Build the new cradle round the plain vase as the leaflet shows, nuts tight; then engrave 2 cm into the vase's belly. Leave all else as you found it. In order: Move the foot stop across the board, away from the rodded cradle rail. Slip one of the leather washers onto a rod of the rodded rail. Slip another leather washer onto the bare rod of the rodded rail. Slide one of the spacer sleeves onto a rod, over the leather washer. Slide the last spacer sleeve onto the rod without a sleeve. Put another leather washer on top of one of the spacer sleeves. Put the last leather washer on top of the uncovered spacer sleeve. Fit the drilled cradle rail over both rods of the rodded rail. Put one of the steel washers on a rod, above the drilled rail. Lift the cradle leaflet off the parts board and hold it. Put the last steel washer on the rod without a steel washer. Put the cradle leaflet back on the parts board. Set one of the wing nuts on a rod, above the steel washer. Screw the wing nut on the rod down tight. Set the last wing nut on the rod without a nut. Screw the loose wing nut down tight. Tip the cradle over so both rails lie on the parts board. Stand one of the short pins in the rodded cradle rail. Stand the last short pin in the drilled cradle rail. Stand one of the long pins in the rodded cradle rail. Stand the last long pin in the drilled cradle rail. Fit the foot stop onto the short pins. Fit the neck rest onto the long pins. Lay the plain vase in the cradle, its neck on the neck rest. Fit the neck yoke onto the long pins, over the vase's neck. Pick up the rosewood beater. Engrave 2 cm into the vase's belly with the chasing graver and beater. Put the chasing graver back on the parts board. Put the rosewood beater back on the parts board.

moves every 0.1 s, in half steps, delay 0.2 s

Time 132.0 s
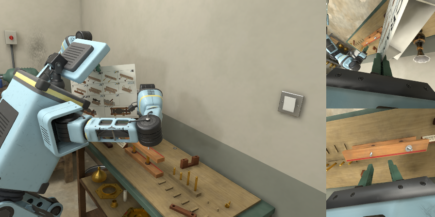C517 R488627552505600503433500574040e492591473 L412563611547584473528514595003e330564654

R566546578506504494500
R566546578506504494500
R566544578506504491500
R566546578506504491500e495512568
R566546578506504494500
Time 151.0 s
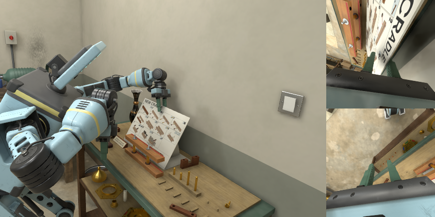C517 R452614459500600500487500599035e426587392 L505613599512592462579514560030e427587638

hold
hold
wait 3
L500498500
L500498502
hold
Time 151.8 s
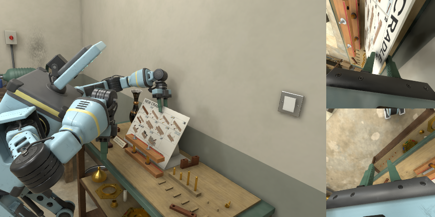C517 R452614459500600500487500599035e426587392 L506614599512592463579514560030e428587637

hold
hold
L500476500
L496448499500498500500
L476430501502490502500
L453428504505482507500
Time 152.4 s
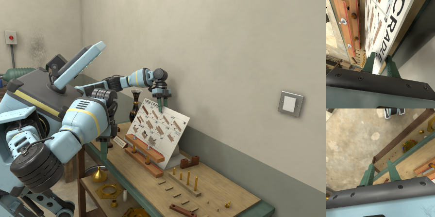C517 R452614459500600500487500599035e426587392 L506612600512592463579514560030e428586636

L434440507507474509500e461466533
L424460508509470511500e450472542
L418480509509468511500
L416492509509468511500
L416510509508468513500
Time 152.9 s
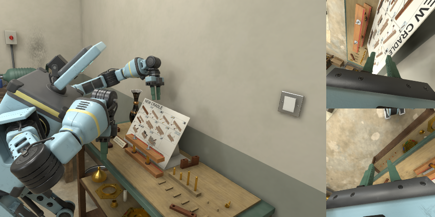C517 R452614459500600500487500599035e426588392 L493596601514594470565514574030e420578642

L416520509508468513500
L416530509509466511500
L416534509509466511500e449504533
L416534509508468513500
L416534507508468513500
